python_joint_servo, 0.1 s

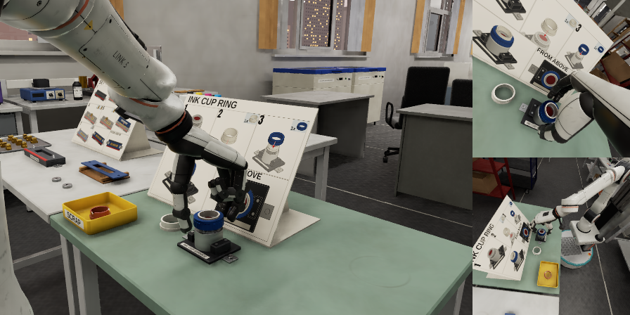R joints -27 -3 114 -52 57 51, 560 158 69, -1 -1 -100, 94 -35 -1, 77, tips 21 17 176, 33 115 178, 8 115 178, -14 57 93, -30 55 85. Torso joints 296. Camera -11 -232 371, 84 48 -26, 50 -87 1
arm.servo_j([-0.469, -0.060, 1.997, -0.900, 0.996, 0.893])
arm.gripper.move(0.077)
arm.move_thumb(0.021, 0.017, 0.176)
arm.move_index(0.033, 0.115, 0.178)
arm.move_middle(0.008, 0.115, 0.178)
arm.move_ring(-0.014, 0.057, 0.093)
arm.move_little(-0.030, 0.055, 0.085)
torso.move(0.296)

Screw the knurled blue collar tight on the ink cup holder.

arm.servo_j([-0.388, -0.120, 2.059, -0.669, 0.771, 0.566])
arm.move_thumb(0.021, 0.018, 0.176)
arm.move_middle(0.008, 0.116, 0.178)
arm.move_ring(-0.014, 0.056, 0.093)
arm.move_little(-0.030, 0.055, 0.084)
